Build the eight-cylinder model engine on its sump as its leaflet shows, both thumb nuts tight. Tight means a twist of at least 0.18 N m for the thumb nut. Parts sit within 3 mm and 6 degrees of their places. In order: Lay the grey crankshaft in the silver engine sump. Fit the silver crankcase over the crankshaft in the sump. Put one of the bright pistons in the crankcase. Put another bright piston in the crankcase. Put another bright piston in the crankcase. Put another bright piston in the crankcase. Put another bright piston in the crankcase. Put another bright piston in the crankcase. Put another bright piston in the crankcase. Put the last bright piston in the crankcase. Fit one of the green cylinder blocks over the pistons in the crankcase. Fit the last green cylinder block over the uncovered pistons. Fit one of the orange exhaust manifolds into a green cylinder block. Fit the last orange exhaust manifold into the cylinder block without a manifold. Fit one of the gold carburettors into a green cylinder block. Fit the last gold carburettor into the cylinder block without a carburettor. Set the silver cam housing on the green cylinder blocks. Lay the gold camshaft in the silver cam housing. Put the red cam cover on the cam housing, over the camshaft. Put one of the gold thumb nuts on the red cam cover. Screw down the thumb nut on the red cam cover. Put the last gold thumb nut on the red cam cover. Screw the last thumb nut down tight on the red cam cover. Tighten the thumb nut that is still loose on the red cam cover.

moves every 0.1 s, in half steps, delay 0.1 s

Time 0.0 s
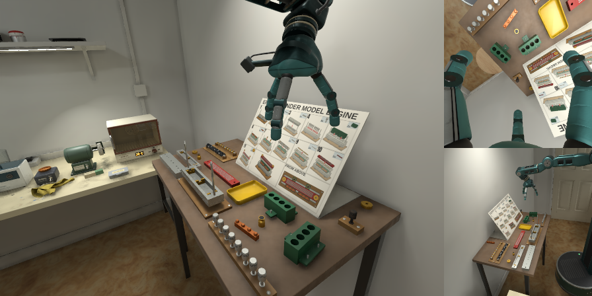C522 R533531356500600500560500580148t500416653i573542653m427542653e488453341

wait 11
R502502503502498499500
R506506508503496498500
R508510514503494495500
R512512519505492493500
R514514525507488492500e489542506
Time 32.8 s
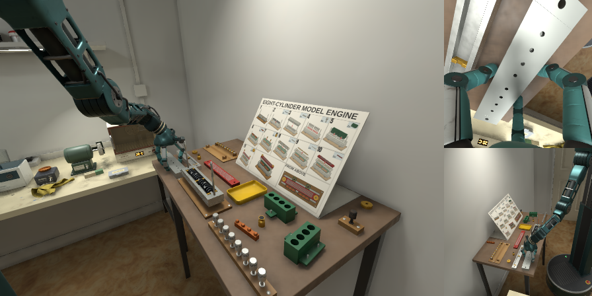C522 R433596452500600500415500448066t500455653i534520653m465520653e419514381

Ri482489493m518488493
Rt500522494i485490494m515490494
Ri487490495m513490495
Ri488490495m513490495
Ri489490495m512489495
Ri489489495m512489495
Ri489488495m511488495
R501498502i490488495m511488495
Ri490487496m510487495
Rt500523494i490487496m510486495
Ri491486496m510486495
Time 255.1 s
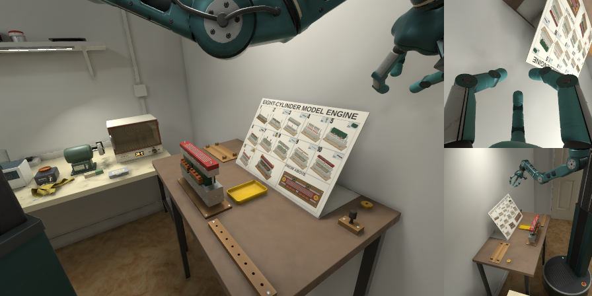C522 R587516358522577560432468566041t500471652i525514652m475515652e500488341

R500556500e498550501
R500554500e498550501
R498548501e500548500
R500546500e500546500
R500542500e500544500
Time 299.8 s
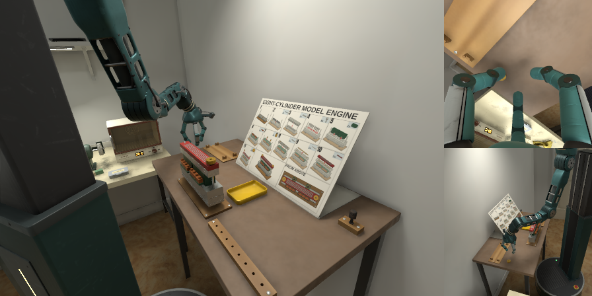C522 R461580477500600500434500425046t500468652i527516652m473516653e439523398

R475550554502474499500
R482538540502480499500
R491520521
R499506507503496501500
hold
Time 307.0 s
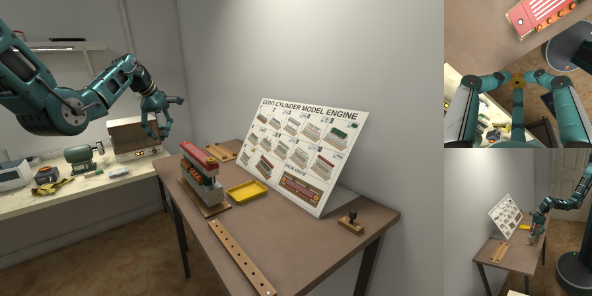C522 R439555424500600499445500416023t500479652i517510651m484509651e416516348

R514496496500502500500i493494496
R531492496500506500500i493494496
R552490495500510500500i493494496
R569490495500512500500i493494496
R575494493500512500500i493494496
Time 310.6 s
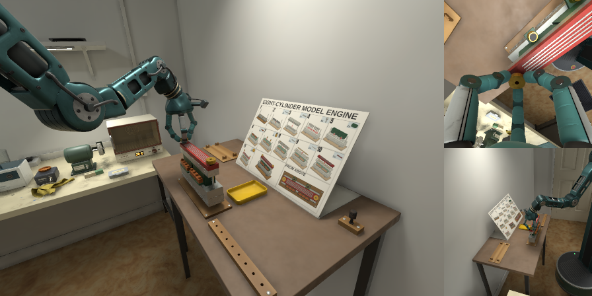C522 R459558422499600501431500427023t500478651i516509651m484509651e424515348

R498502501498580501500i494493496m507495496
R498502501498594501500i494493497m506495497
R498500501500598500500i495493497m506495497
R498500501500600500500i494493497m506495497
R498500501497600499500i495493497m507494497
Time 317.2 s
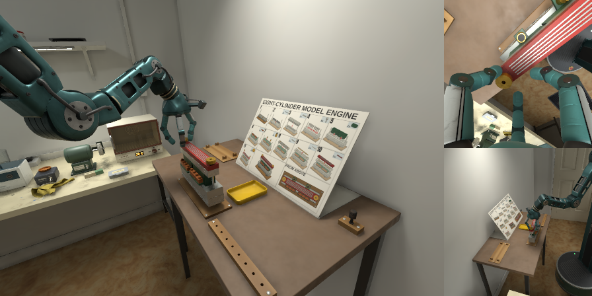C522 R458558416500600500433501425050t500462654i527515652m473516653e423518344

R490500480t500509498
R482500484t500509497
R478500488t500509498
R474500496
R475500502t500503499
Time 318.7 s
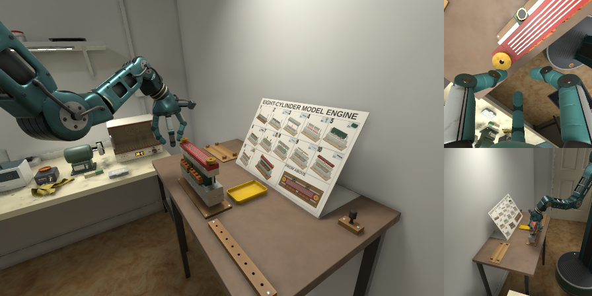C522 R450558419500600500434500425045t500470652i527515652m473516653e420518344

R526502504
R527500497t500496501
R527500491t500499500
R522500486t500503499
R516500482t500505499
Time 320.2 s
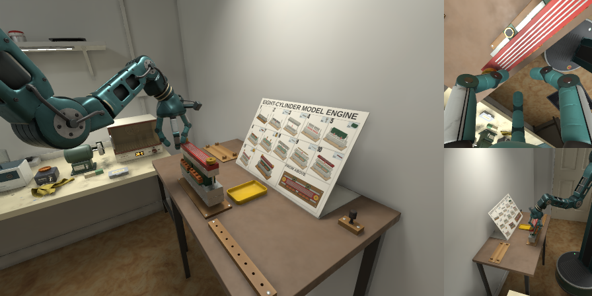C522 R454558412500600500433500426042t500475651i527515652m473516653e421520340

R483500511t500496501
R485500515t500495501
R488500518t500494502
R493502520t500493502
R498500522t500493502
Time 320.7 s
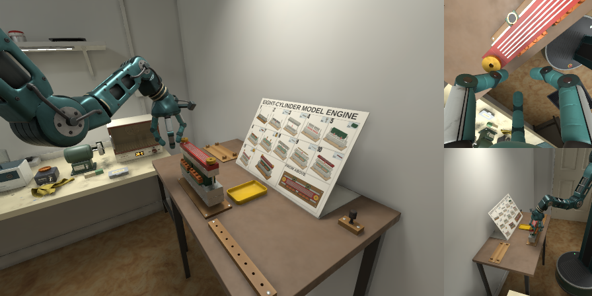C522 R450558415500600500433500426043t500473651i527515652m473516653e419519341

R506500524t500492502
R511502521t500491502
R517502515t500491502
R524500510t500491502
R526500504
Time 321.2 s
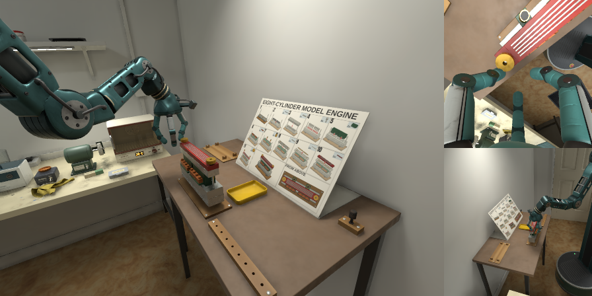C522 R451558420500600500434500425046t500468653i527515652m473516653e420517345

R527500497t500496501
R524500490t500500501
R523500493t500503500
R523500508t500505499
R523500519t500506498
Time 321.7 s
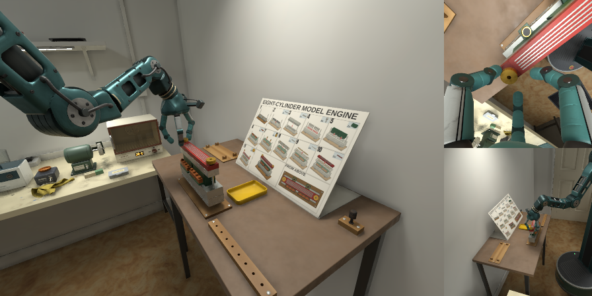C522 R457558419500600500433500425050t500463654i527515652m473516653e423516346

R515500515t500504498
R505500507t500503499
hold
hold
hold
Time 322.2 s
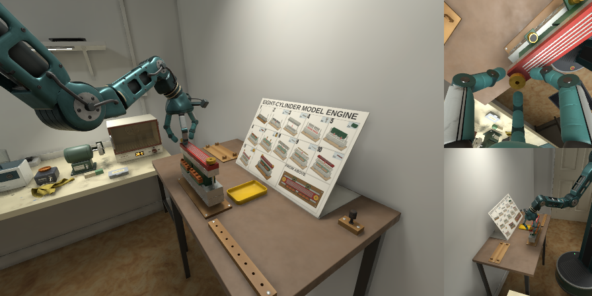C522 R460558422500600500433500426046t500469652i527515652m473516653e425514349

R488500488
R482500477
R487502473
R501500476
R505502476t500505499
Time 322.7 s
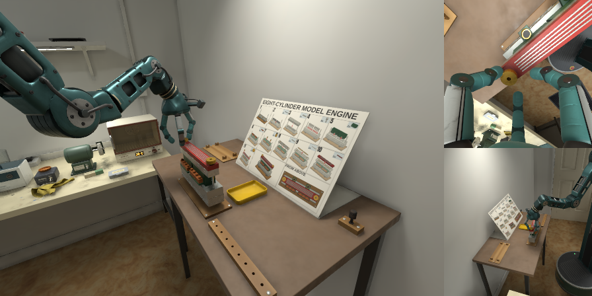C522 R457558419501600501433501425049t500463653i527515652m473516653e423517345

R503502475t500508498
R496502476t500509498
R491502478t500510498
R484500483t500510498
R478500488t500509498
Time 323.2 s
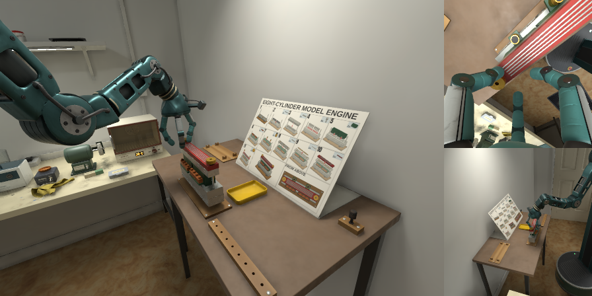C522 R458558413501600500433500426047t500467653i527515652m473516653e422519341

R476500495t500505499
R475500502t500501500
R477500507t500499500
R479500511t500498500
R481500517t500497500
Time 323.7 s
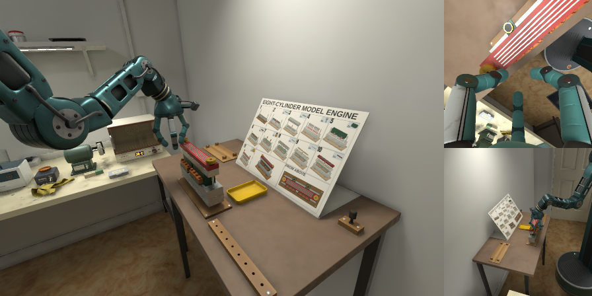C522 R453558412500600500433500426042t500474651i527515652m473516653e420520340

R486500519t500496501
R493500520t500495501
R498502522t500494502
R503500523
R508500520t500493502
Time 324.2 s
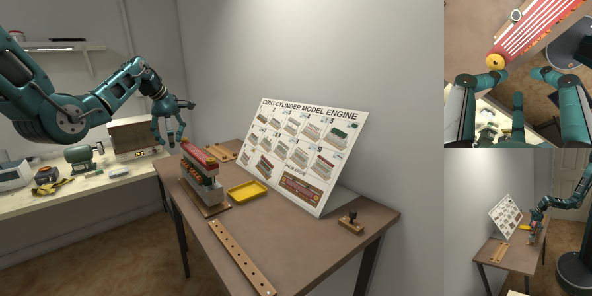C522 R450558417500600500433500425043t500473651i527515652m473516653e419519343

R516500517t500492502
R522502512t500492502
R526502506t500492502
R528502499
R527500491
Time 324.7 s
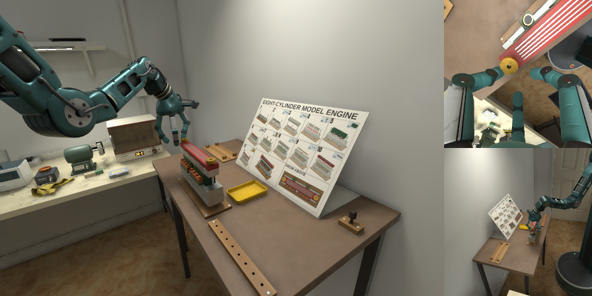C522 R453558420500600500434500425048t500465653i527515652m473516653e421517346

R522500486t500501500
R516500482t500503499
R514500481t500505499
R509500479t500507499
R503500477t500508499
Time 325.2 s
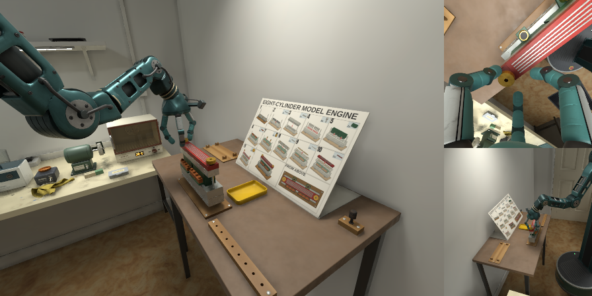C522 R458558417500600500433500425050t500462654i527515652m473516653e423517345

R495500478t500508498
R491500478t500509498
R484500483t500510497
R478500488t500510498
R474500496t500507498
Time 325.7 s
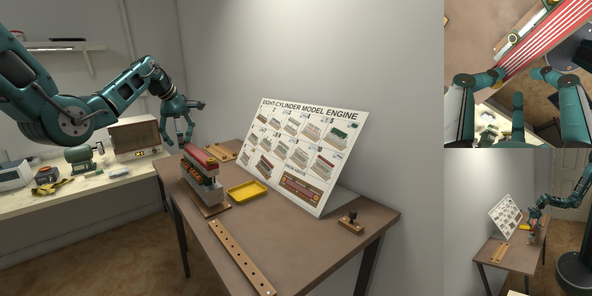C522 R457558412500600500433500426045t500470652i527515652m473516653e422519341

R474500500t500502499
R475502508
R480500510t500497501
R484500513t500495501
R487500516t500494502
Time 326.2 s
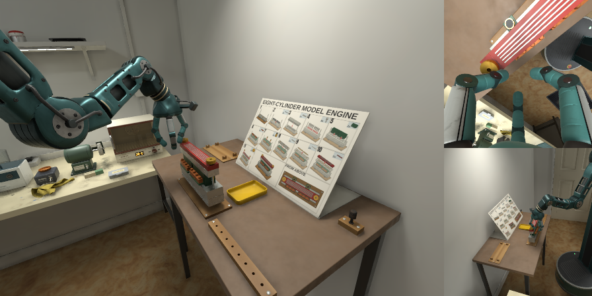C522 R451558413500600500433500426042t500474651i527515652m473516653e420520340

R493500520t500494502
R497500523t500494502
R503502523t500493502
R509502522t500492502
R516500517t500492502
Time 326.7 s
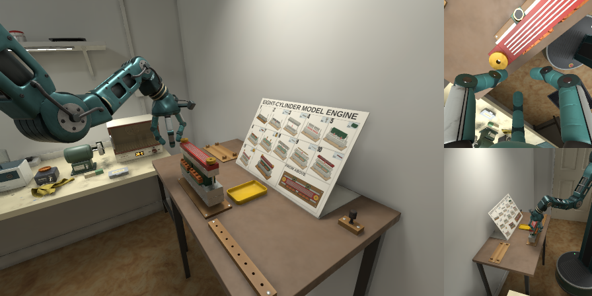C522 R450558418500600500433500425043t500472651i527515652m473516653e419518343

R522500512t500492502
R526500504t500493502
R527500497
R527500491t500498500
R525500487t500502499
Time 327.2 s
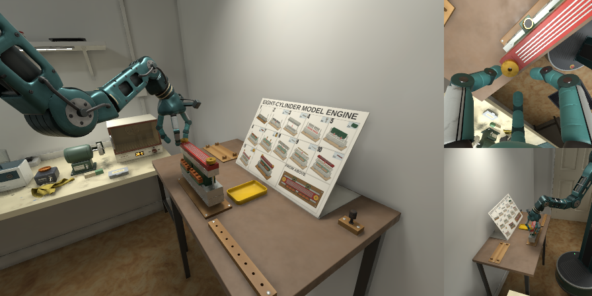C522 R454558420500600500434500425050t500462654i527515652m473516653e421517346

R517500484t500504499
R512500482t500505499
R508502477t500507499
R503502477t500508498
R496502476t500509498
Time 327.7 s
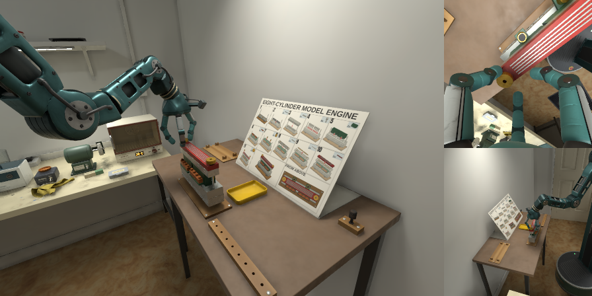C522 R458558416500600500433501425050t500463654i527515652m473516653e423517344

R491500478t500509498
R484500483t500510498
R478500488t500509498
R476500495
R477500501t500502499
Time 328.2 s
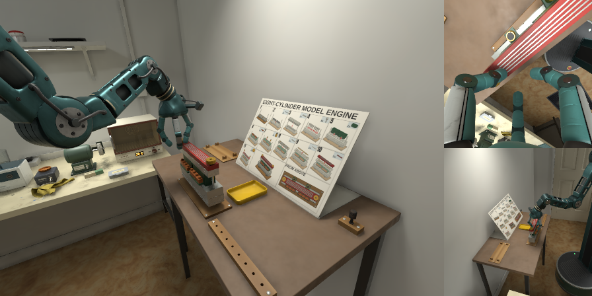C522 R456558412501600500433500426044t500472652i527515652m473516653e421520340

R475500508
R477500512t500498500
R480500515t500497501
R485500517t500495501
R492500518t500495501
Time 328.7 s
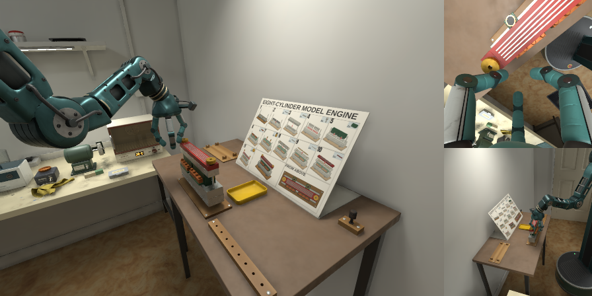C522 R451558414500600500433500426043t500473651i527515652m473516653e419520340

R498500520t500495502
R505500522t500494502
R509500522t500493502
R516500517t500492502
R520500511t500491502
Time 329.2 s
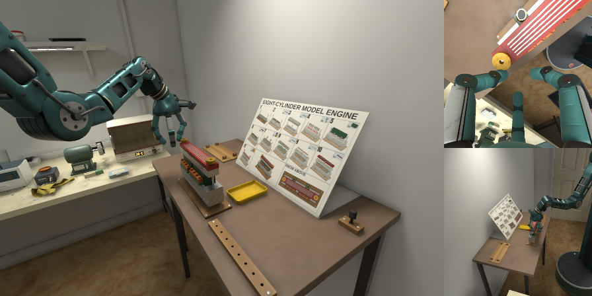C522 R450558419500600500434500425043t500472651i527515652m473516653e420518344

R526502504t500492502
R528502499t500494502
R527500491
R524500490t500501500
R522500502t500503499
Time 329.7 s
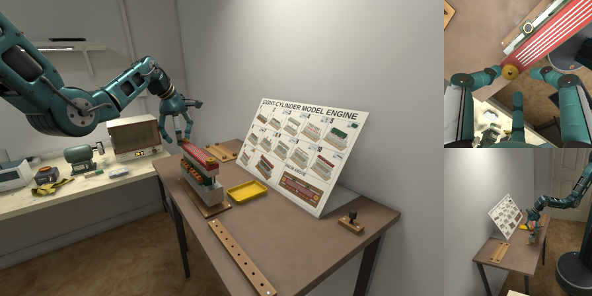C522 R456558420500600500434500425050t500462654i527515652m473516653e422516346

R524500516t500505499
R518500516t500504499
R508500510t500503499
R501500502t500502499
hold
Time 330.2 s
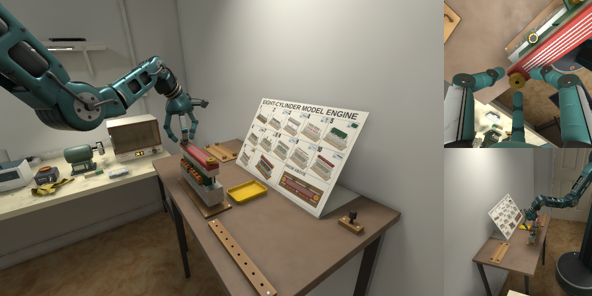C522 R460558422500600500433500426047t500467653i527515652m473516653e425514349

Rt500501500
hold
Rt500505500i496498500m505497500
R501502502500498500500
R500502500500490500500t500505500i496498500m505497500
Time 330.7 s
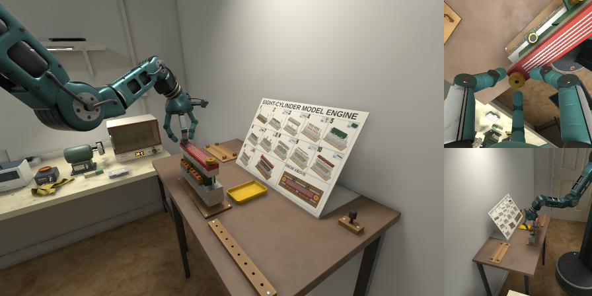C522 R459558422500600500433500425042t500471652i525515652m475515653e424515349

R500502500500474500500t500502500m503498499
R500500500500472500500t500505498i494496498m507496497
Rt500501500i499499500m502499499
Rt500503499i496498498m505497498
Rt500499501i501501501m498501501
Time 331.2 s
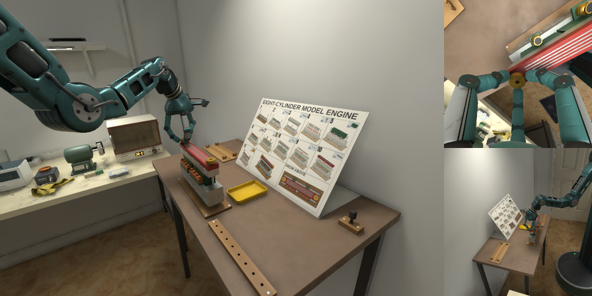C522 R460558422500600500445500416029t500476652i520512652m481511651e425515348

hold
Rt500503501i498499502m501499502
Ri497498501
R500500500500508500500t500505500i496497500m504498500
R500500500500522500500t500500499i495497500m505497500
R499500498500548500500t500504498i495497497m505497497
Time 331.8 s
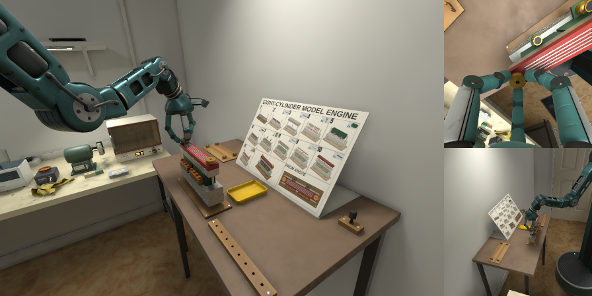C522 R460558422500600500442500419025t500479653i518510653m482510653e425515348

R499500498500580500500t500509496i489494494m511494494
R500500500500600500500t500513495i486492492m514492492
R500500500500608500500i489494495m512493494
R500498500500610500500i488493494m513492493
R500498500500610500500t500514494i487492493m515491492
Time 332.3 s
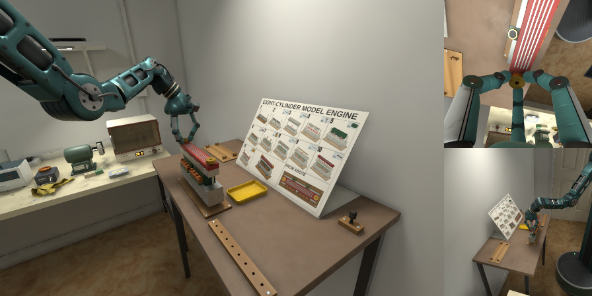C522 R459558422500600500402500482022t500479652i516509652m483510652e423511354

R500498500498610501500i486491492m516490491
R500498500498610501500m516490491
R500498500498604501500m516490491
R501498497500594500500
R501498497500582500500i486491492m515490491
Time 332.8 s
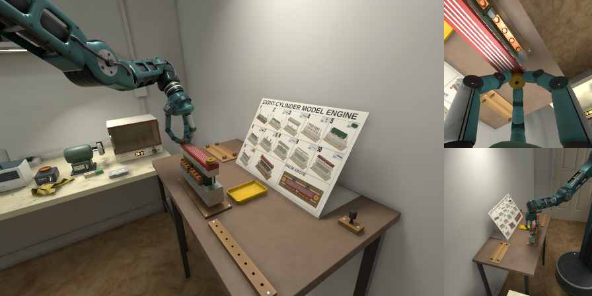C522 R459558422500600500428500569022t500479652i516509652m484509652e427495370

R501498497498554501500i486491492m515490491
Ri486491492m515489491
R498498496500504500500i486491492m515489491
Ri486491492m515489491
Ri486491492m515489491
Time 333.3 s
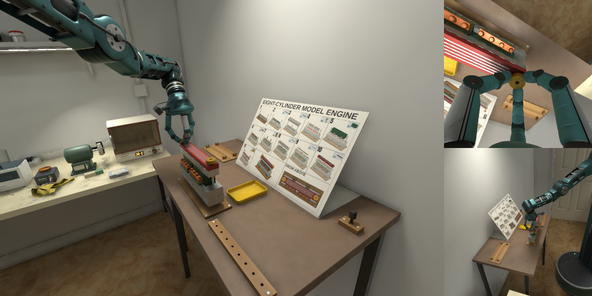C522 R459558422500600500453500588022t500479652i516509652m483510652e431483377

R499498498500500500500i486491492m515489491
Ri486491492m516489491
Ri486491492m516489491
Ri486491492m515489491
Rt500512495i488492493m514489492
Rt500505498i494496497m506495497
R501498497501496502500t500499500i501500500m499500500
R501498497501484502500t500499500
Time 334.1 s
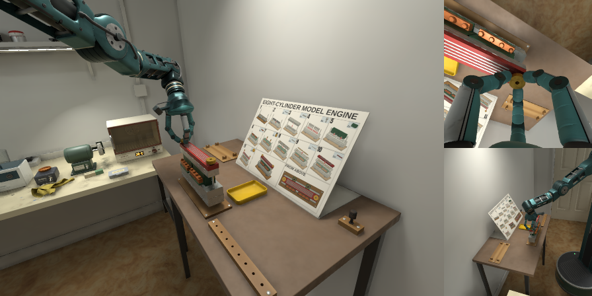C522 R459558422501600500454500589023t500479652i516509652m483510652e431483377

R501500497500472500500t500498500i501501500m499501500
R499502498500444500500t500498500i501501500m499501500
R498502501500414500500
R498502501502396499500i501501499m499500499
R500500500502392499500i502501500m499501499
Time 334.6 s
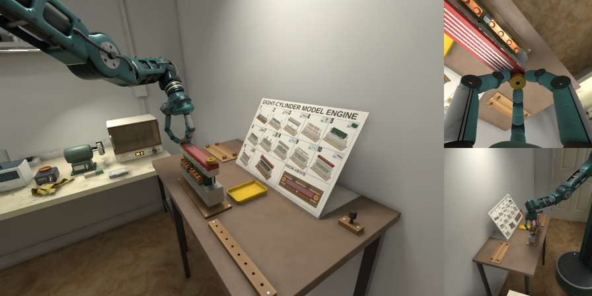C522 R459558422499600500424500565029t500476653i518511653m480511653e427494371

R499500498500390500500
R499500498500390500500
R501500497500392500500i501501500
R501500497502392499500
R502500499502390499500
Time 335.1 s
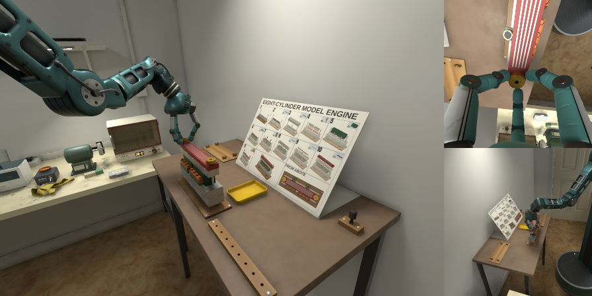C522 R459558422499600499403499475031t500476653i520512652m479512652e423510356

R500500500500392500500
R502500499502422499500
R502500499502464499500
hold
hold
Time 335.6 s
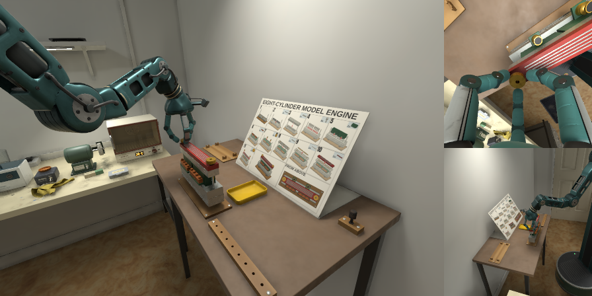C522 R460558422501600500445500416031t500476653i521512652m479512652e425515347

Rt500501500i499500500
R500500500500504500500t500505500i496498500m504498500
R500500500500516500500
R500500500498534501500t500505500i496498500
R499502498498564501500t500500499i499500500m504498500
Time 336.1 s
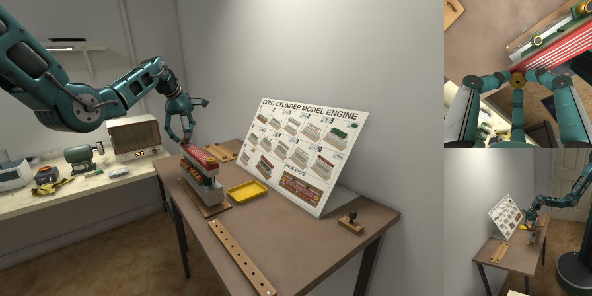C522 R460558422500600500442501419026t500479653i519511653m481511652e425515348

R499502498500592500500t500503499i498499499m501500500
R497500499500606500500t500512495i488493494m512493494
R500498500500610500500t500521490i478487486m521488486
R500498500500610500500t500526486i473484482m528484481
R498498501499608498500
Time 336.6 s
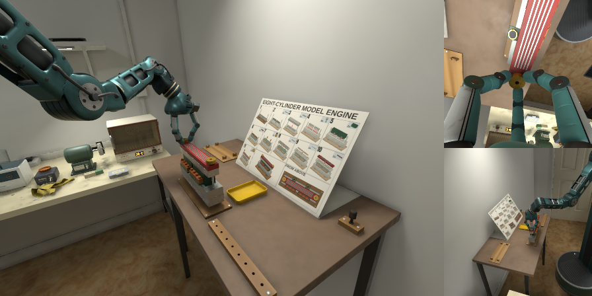C522 R460558422499600500402499482022t500479653i516509651m483510652e423510356

R500498500500608500500i475485483
R500498500500608500500
R500496500498600501500
R500498500498590501500
R502496499500570500500
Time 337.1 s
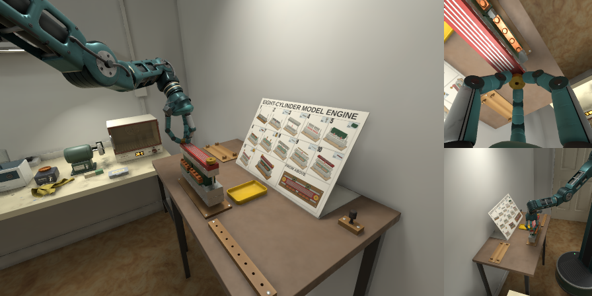C522 R459558422500600500427500569021t500480652i515509651m483510652e428494371

R501496497500538500500
hold
hold
hold
Rt500514494i486491492m516490491
Rt500501500i498499500m502499500
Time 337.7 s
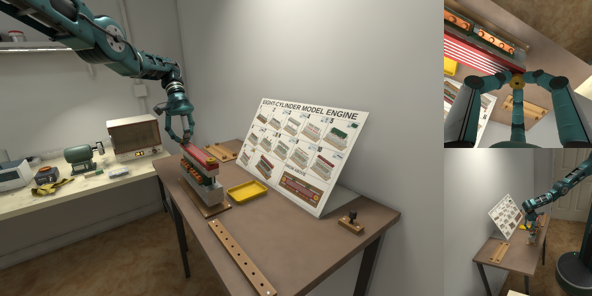C522 R459558422500600500453500588021t500480652i515509651m483510652e431483377

R501498497500500500500t500499500i501500500m499500500
Rt500499500i501501500m499501500
Rt500498499i501501499m499501499
Ri501501499
R500500500t500498500
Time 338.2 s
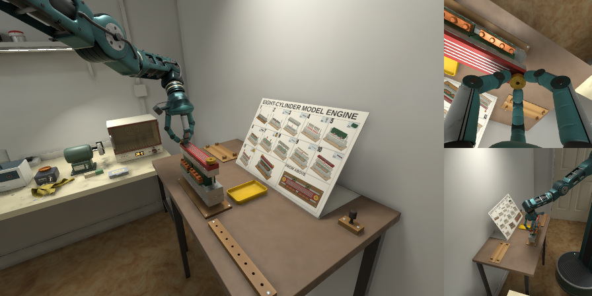C522 R459558422500600500453500588027t500478652i518510652m480511652e431483377

Rt500499500m500500499
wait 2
R500500500500484500500
R500500500500464500500
R500500500500434500500
R498500501500408500500
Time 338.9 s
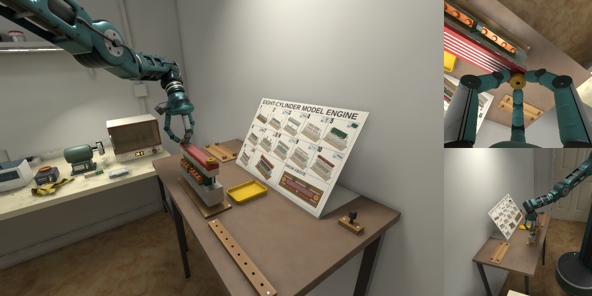C522 R460558422500600500443500582029t500476652i518511651m480512651e430487375

R499500498500394500500
R499500498500390500500i501501500m500500501
R499500498502390499500i502501501
R499500498502392499500t500499500m499500501
R501500497500392500500
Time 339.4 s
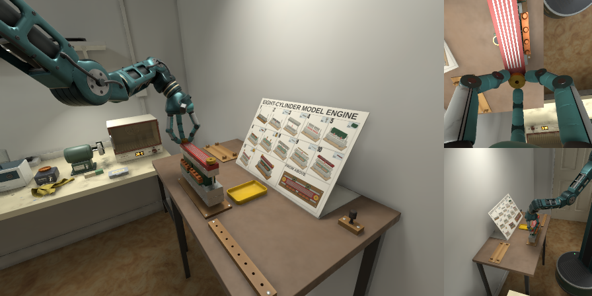C522 R459558422500600500400500507029t500476652i519511651m480512652e424506360

R502500499500392500500
R502502499500390500500
R502500499502398499500
R502500499502434499500i501501500
hold
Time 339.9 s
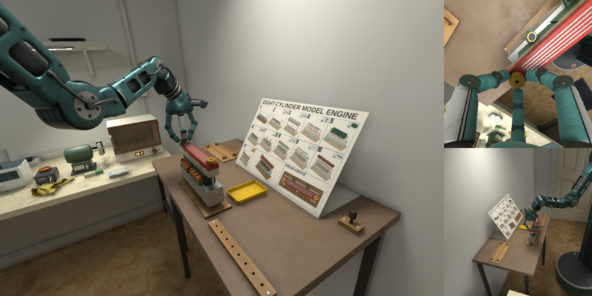C522 R459558422500600499436500423031t500475652i520512652m479512652e425514349

hold
hold
Rt500502500i498499500m502499500
R500500500500504500500t500504500i496498500m504498500
R500500500500516500500t500504500
